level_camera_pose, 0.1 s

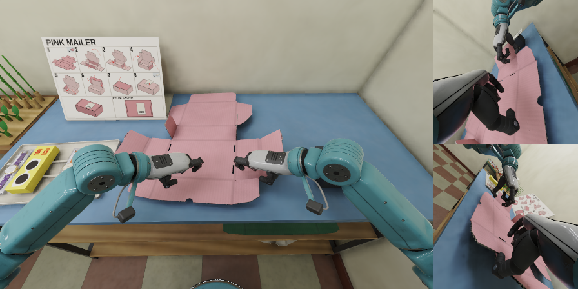R 96 436 257, -18 96 21, -88 -25 40, 28, tips 17 17 106, 16 77 108, 6 43 74. L -86 434 249, 16 96 22, -85 25 -46, 29, tips 16 -17 107, 16 -77 108, 6 -44 74. Base. Head 0 50. Camera 503, 0 77 64, 100 0 0
R524609314482596521412475540028t500500500i500500500m500500500 L478608312516596522415525454029t500500500i500500500m500500500 B500500500 E500500

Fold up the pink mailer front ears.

R521610314479594526416469544028t499499500i500499500 L482609313519594528419531451029
